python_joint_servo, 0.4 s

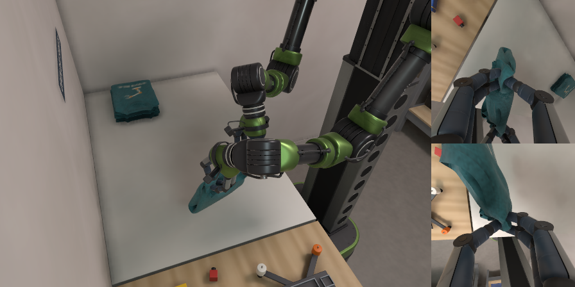R joints -31 20 103 26 -101 132, 502 61 1078, 5 -14 -99, -4 -99 14, 2, tips 0 -9 143, 12 12 145, -12 8 144. L joints 2 23 91 54 -89 120, 641 113 1078, 11 -30 -95, 33 -89 32, 3, tips 0 10 143, 12 -11 145, -12 -10 145. Torso joints 747. Base. Camera 950 626 1791, -38 -62 -69, -86 50 2
right.servo_j([-0.537, 0.356, 1.806, 0.446, -1.770, 2.302])
right.gripper.move(0.002)
right.move_thumb(0.000, -0.009, 0.143)
right.move_index(0.012, 0.012, 0.145)
right.move_middle(-0.012, 0.008, 0.144)
left.servo_j([0.040, 0.409, 1.594, 0.945, -1.551, 2.098])
left.gripper.move(0.003)
left.move_thumb(0.000, 0.010, 0.143)
left.move_index(0.012, -0.011, 0.145)
left.move_middle(-0.012, -0.010, 0.145)
torso.move(0.747)
base.move(0.000, 0.000, 0.000)

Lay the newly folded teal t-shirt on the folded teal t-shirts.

right.servo_j([-0.526, 0.354, 1.808, 0.454, -1.772, 2.294])
right.gripper.move(0.000)
right.move_thumb(0.000, 0.008, 0.135)
right.move_index(0.012, -0.002, 0.139)
right.move_middle(-0.012, -0.004, 0.139)
left.servo_j([0.030, 0.415, 1.585, 0.938, -1.544, 2.101])
left.gripper.move(0.000)
left.move_thumb(0.000, -0.006, 0.135)
left.move_index(0.012, 0.003, 0.139)
left.move_middle(-0.012, 0.002, 0.139)
base.move(0.017, -0.046, -0.071)
